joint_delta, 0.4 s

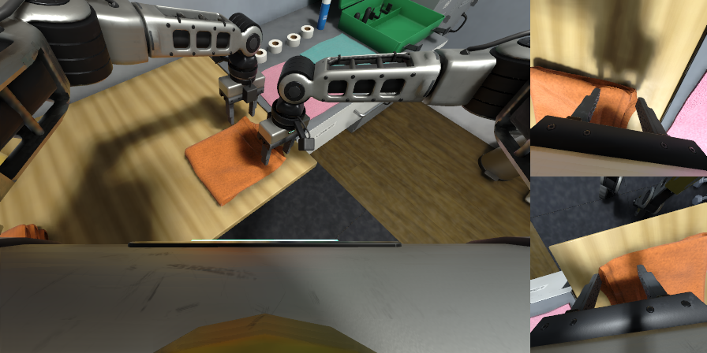R joints 77 25 -98 101 82 -74 41, 376 -30 899, -9 12 -99, -58 80 16, 64. L joints 86 8 -110 59 97 -79 -93, 514 70 900, -9 13 -99, 58 -80 -16, 64. Torso joints 474. Base. Head 0 64. Camera 102 0 1326, 44 0 -90, 0 -100 0

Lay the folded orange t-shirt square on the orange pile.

R486502495470495512461500 L476474502456496510494500
